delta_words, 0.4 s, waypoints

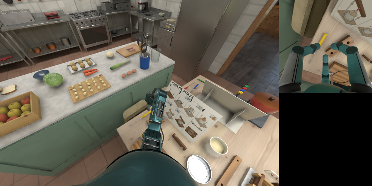R 93 716 480, 1 100 4, 59 3 -80, 35, tips 0 -26 153, 22 13 152, -22 13 152. Base. Head 9 49. Camera 1643, 0 75 66, 100 0 0

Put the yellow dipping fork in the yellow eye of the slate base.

R left 7 down 113 away 1 tipnear 3 ccw 1 open 1t500500500i500499500m500500500 B500500500
